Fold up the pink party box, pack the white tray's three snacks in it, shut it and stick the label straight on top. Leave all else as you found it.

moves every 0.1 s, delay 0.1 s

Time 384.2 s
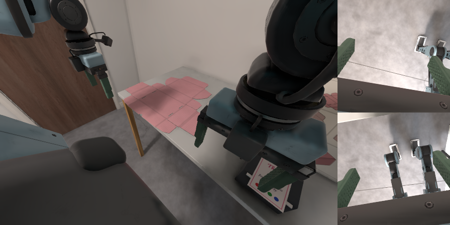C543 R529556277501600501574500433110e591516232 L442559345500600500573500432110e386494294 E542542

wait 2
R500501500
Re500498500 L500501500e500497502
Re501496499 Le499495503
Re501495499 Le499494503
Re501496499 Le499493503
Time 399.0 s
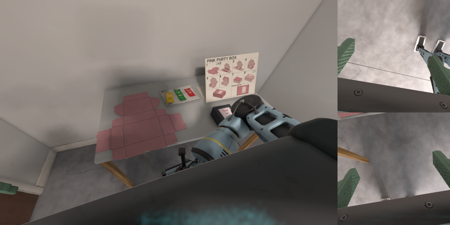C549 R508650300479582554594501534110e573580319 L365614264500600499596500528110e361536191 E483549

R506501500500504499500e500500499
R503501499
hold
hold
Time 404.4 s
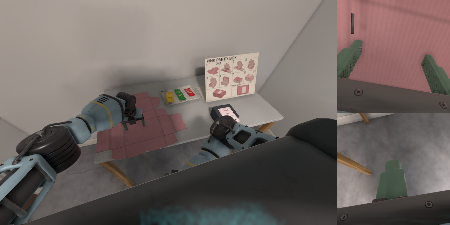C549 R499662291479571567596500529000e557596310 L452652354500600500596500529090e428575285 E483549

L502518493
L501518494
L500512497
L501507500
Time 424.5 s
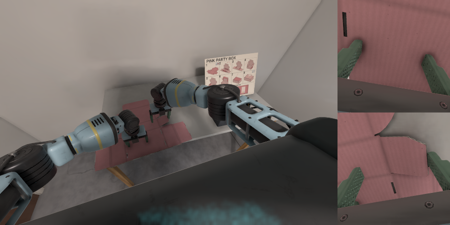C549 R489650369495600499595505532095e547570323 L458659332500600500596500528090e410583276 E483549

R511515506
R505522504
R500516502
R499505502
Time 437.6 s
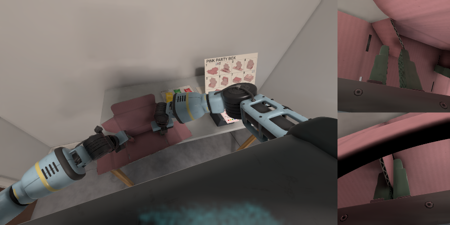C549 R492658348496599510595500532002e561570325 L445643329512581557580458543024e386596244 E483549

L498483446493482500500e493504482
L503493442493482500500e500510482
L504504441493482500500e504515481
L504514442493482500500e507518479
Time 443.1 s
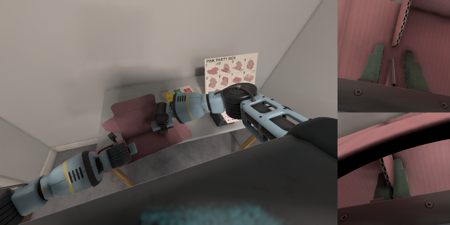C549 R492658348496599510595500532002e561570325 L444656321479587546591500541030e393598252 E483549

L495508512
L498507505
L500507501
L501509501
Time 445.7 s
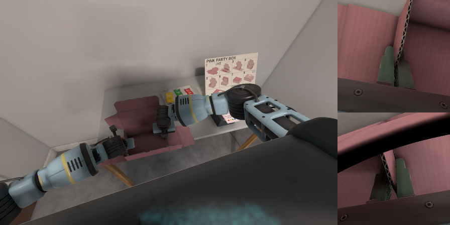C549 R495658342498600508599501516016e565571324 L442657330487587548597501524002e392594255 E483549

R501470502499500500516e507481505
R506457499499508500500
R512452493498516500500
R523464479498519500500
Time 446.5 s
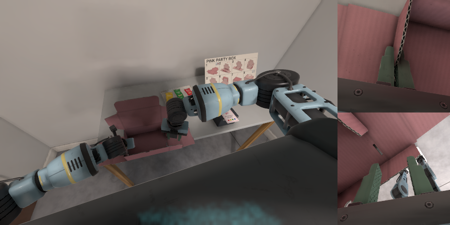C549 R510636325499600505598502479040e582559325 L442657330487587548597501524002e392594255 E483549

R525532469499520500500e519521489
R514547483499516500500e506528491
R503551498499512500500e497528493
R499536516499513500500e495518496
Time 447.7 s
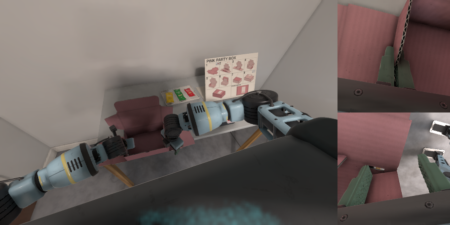C549 R502654323499600503562503422069e575575322 L442657330487587548597501524002e392594255 E483549

R481495497500500500461
R484498497
R486499496
R491499499
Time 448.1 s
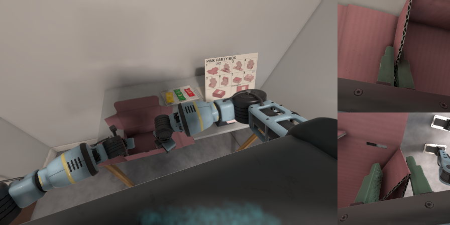C549 R496653321500600503562503422032e570575323 L442657330487587548597501525003e392594255 E483549

hold
hold
R499501502
R499499502500500500534
R499489502
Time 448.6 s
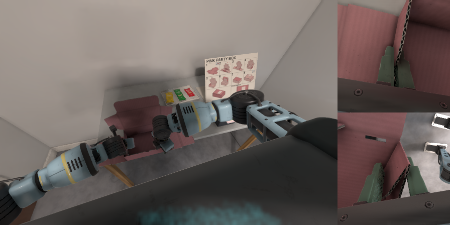C549 R494653320499600504562503422031e568575323 L442657330487587548597501525002e392594255 E483549

R500477502
R500468502e504481506
R504465501e507479506
R521472497503497501500e524482503
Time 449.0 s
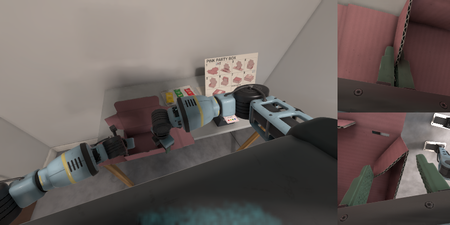C549 R495639321499600504562504422065e570568325 L442657330487587548597501525002e392594255 E483549

R540485492507493501500e541487497
R544499489512487503500e545494492
R538509488517483504480
R532521490519481504500
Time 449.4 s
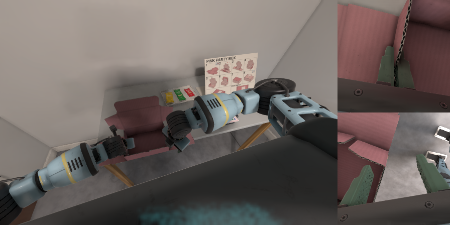C549 R509637317494598518572517433064e584565323 L442657330487587548597501524002e392594255 E483549

R527528496520481505500
R522534502519481505500
R518537506519481505500
R515538509520481505500e528524474
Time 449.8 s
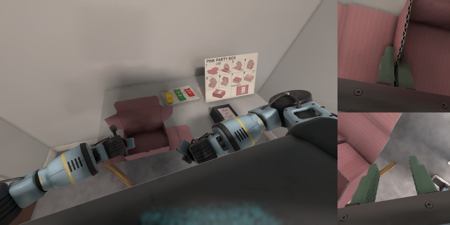C549 R521649314479589542585537463045e599571316 L442657330487587548597501524002e392594255 E483549

R513538510521480505500e528526470
R508537515521480505500e521525472
R501536521520481505500e509521481
R490533529516485504500e492519494
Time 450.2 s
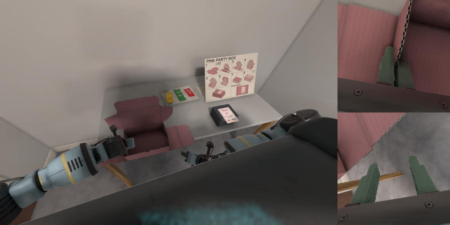C549 R525667320457569558587549507045e610583303 L442657330487587548597501524002e392594255 E483549

R481526532511489504500e486518499
R486502523505494504500e499507496
R497478510500498506500
R501465504498500510500
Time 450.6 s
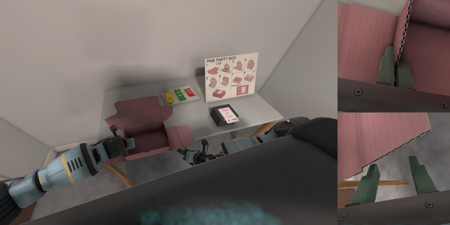C549 R521670328447560560583552521045e607588302 L442657329487587548597501524002e392594255 E483549

R498464503497501514500
R491466501496501516500
R484469499495500516500
R479473497495499515500e507504490
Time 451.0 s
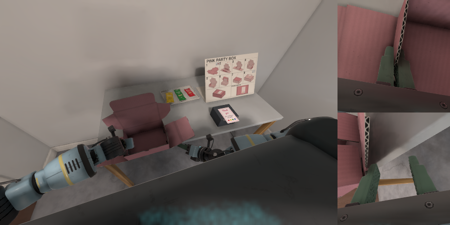C549 R518654328435551556569570517044e617582298 L442656330491586551597496524003e391594253 E483549

R476478499495497513500e504508491
R477482507493493507500e499500501
R478483516491489501520e494486515
R485484523490487498500e492472525
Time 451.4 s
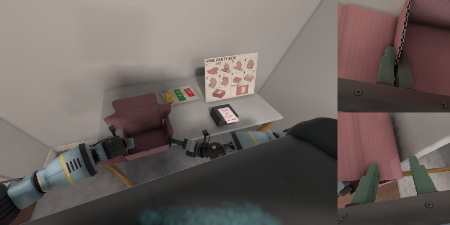C549 R508645331425549545560578515050e616581298 L442657330488586549597499525002e392594254 E483549

R491486524490487498500e490467527
R483485519494492499500e485477524
R474491510
R469500505499500497500
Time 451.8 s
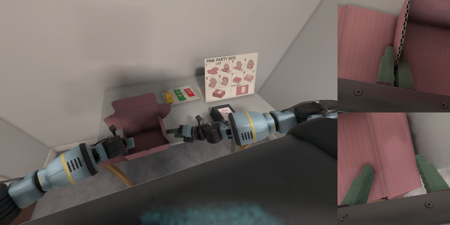C549 R502639337421553531560579516064e611571308 L442657330489586549597498526003e392594254 E483549

R470507506501500494500
R477510506503500488500
R488510505504501483500
R491509505504500481500e459471526
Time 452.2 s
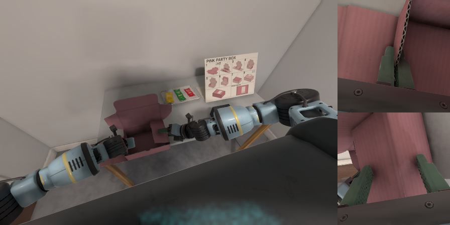C549 R494641339428562532568571517065e601569315 L442657330486587548597501526002e392594255 E483549

R492513506504500481500e455473523
R493513507505500481500e457480517
R495513507505500481496e464491511
R497512508505500481500e470500507
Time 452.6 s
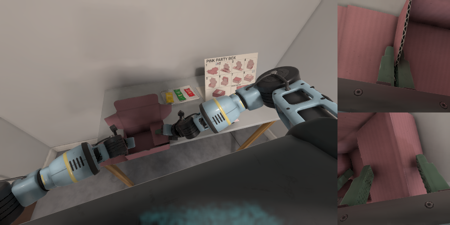C549 R492644340448577537585548521065e584557325 L442657330486587548596501527002e393594255 E483549

R498512507505499481490e470502505
R499512507505499481490e471504503
R498511507505499481490e470504502
R499511508505500481494e467502502
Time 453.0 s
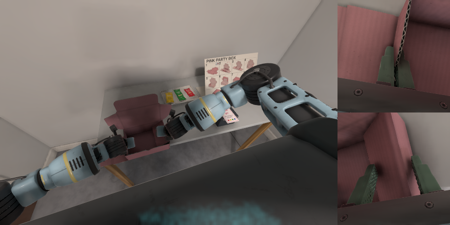C549 R492648343474586543596517524045e569556327 L442657330486587548596501527003e393594255 E483549

R499511508505500482490e468504500
R503511508505500482490
R508509506505500483460e478507498
R505507504503499489490e488508498
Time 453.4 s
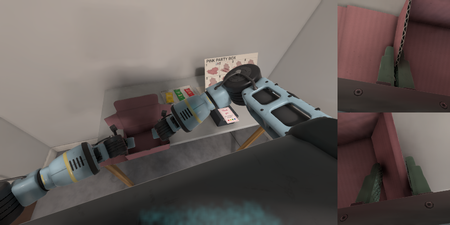C549 R494650345495587549597492523030e559557328 L442657330486587548596501527003e393594255 E483549

R500506502500499496490
R502506503499501501490
R502504503499501506490
R502504504498501508490
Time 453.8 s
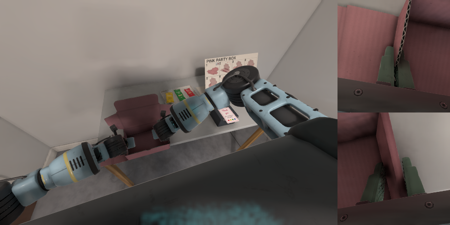C549 R495651345496587549596491525026e559558327 L442657330486587548597501526003e393594255 E483549

R502501503498501508500
R502500502499500505500
R501500501500500502483
hold
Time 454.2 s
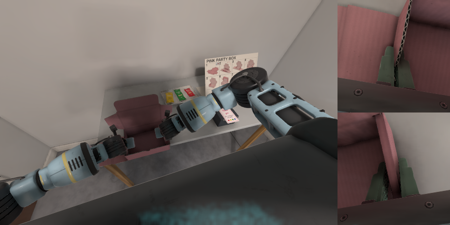C549 R496651345488587547597500525013e565559327 L442657330488587548597500525002e392594255 E483549

hold
R499501501500500500500 L499501501500500500500
hold
hold
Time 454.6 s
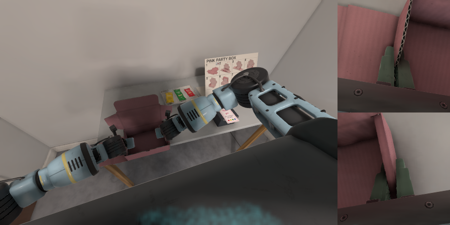C549 R496651345487587547597501525008e566559326 L442657329487587548597501525002e393594254 E483549

hold
hold
R501509500499500500508
R501516501
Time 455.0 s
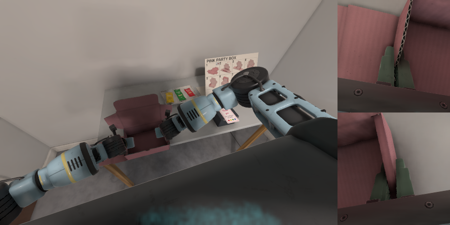C549 R496651345488587547597500525008e566559327 L442657330487587548597500525002e392594254 E483549

R503520501
R504526501
R504527500499501499508
R504524500
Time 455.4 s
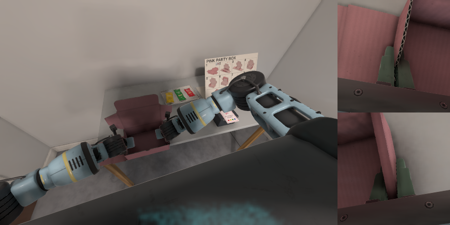C549 R496656346487587547597501526010e566562326 L442657330487587548597501525002e393594255 E483549

R504520501
R504518501
hold
hold
R503516502503502500510 L501501501500501499523
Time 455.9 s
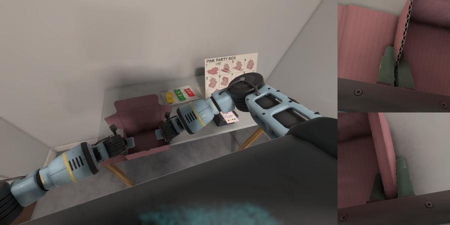C549 R496657346487589545597501526009e565563326 L442657330486587548597501526002e393594255 E483549

R502516502503502500508e495510498 L502498499
Re495509498 L503480489501501498500
R502515502504501500482 L503459478502500497500
R502513502 L500451469505499494500
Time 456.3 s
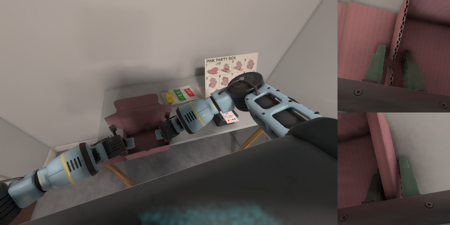C549 R496657345487589544597501525017e564563326 L443654328488587548597500525025e391593254 E483549

R502511502 L497458463508498491520e469488468
L488475456509498489500e465489453
L481493451509498489500e465489439
L478514452508498489500
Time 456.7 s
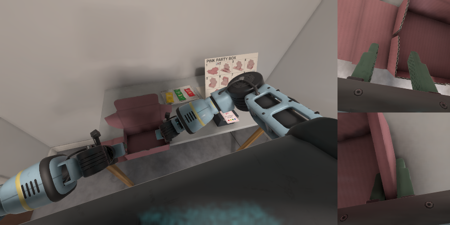C549 R496657345488589544597501525009e564562326 L441636312497582557596486526045e378588240 E483549

L479528460509499489500
L482543472509499489500
L484552483509498489500
L487556493509498489500e508514474
